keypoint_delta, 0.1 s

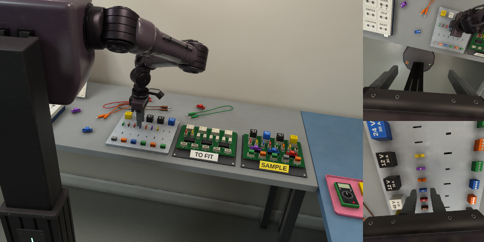R -130 790 1267, 0 100 0, -18 0 -98, 29. L -308 410 1141, 0 100 0, 100 0 -5, 110. Base. Camera 824, 3 52 85, 100 -6 0

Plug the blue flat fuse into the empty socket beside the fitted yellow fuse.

R500508501500501500500501500 L499500500500500501500500501 B500500500
